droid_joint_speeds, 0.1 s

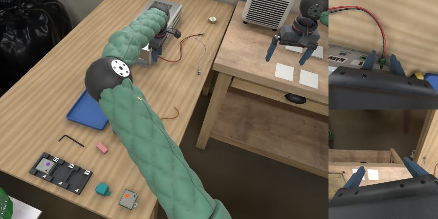R joints 118 21 -93 91 -64 97 -109, 738 59 1090, 0 0 -100, 0 100 0, 110. L joints -53 136 36 72 123 -75 87, 912 537 887, 1 0 -100, -97 25 -1, 42. Torso joints 443. Base. Camera 12 442 1660, 61 3 -79, 11 -99 5

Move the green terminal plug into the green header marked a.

[0.00, 0.00, 0.00, 0.00, 0.00, 0.00, 0.00, 0.00, 0.18, 0.04, 0.02, 0.04, 0.04, -0.16, 0.06, 0.62, 0.000, 0.000, 0.000, 0.00]
